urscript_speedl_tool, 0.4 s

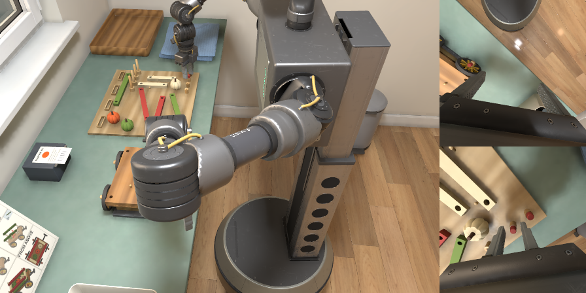R -148 951 1378, 0 100 0, 56 0 83, 32. L -111 821 560, 0 100 0, 42 0 -91, 110. Base. Camera 1761, 0 72 69, 100 0 0

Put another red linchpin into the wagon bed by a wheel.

speedl(in_tool([0.001, 0.001, 0.003, -0.02, 0.01, 0.00]), a=5) # right
rq_move(254) # right
speedl(in_tool([0.000, 0.000, 0.000, 0.00, 0.00, 0.00]), a=5) # left
rq_move(0) # left
set_base([0.000, 0.000, 0.000])
